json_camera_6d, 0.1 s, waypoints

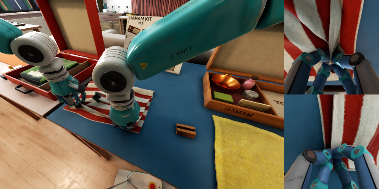R -48 107 326, -1 71 71, 92 -27 28, 0, tips 0 -4 122, 9 0 119, 0 6 124, -4 0 127. L -268 33 396, 0 71 71, 37 66 -66, 0, tips 0 8 122, 10 0 123, 0 -5 125, -11 0 119. Base. Head 8 45. Camera 323, 0 -71 -71
{"right": {"position": [-0.048, 0.107, 0.326], "rotation": [-0.392, -0.654, 0.647, 0.920, -0.274, 0.280], "gripper": 0.000, "thumb": [0.000, -0.004, 0.122], "index": [0.009, 0.000, 0.119], "middle": [0.000, 0.006, 0.124], "ring": [-0.004, 0.000, 0.127]}, "left": {"position": [-0.268, 0.033, 0.396], "rotation": [0.928, -0.264, 0.261, 0.372, 0.655, -0.658], "gripper": 0.000, "thumb": [0.000, 0.008, 0.122], "index": [0.010, 0.000, 0.123], "middle": [0.000, -0.005, 0.125], "ring": [-0.011, 0.000, 0.119]}, "base": [0.000, 0.000, 0.000], "head": [0.140, 0.784]}

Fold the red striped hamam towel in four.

{"right": {"position": [-0.048, 0.107, 0.326], "rotation": [-0.392, -0.653, 0.648, 0.920, -0.273, 0.281], "gripper": 0.000, "thumb": [0.000, 0.025, 0.095], "index": [-0.023, 0.000, 0.088], "middle": [0.000, -0.036, 0.075], "ring": [0.046, 0.000, 0.072]}, "left": {"position": [-0.271, 0.036, 0.394], "rotation": [0.928, -0.264, 0.263, 0.372, 0.654, -0.658], "gripper": 0.000, "thumb": [0.000, -0.023, 0.094], "index": [-0.032, 0.000, 0.079], "middle": [0.000, 0.036, 0.074], "ring": [0.023, 0.000, 0.087]}, "base": [0.000, 0.000, -0.001], "head": [0.137, 0.784]}
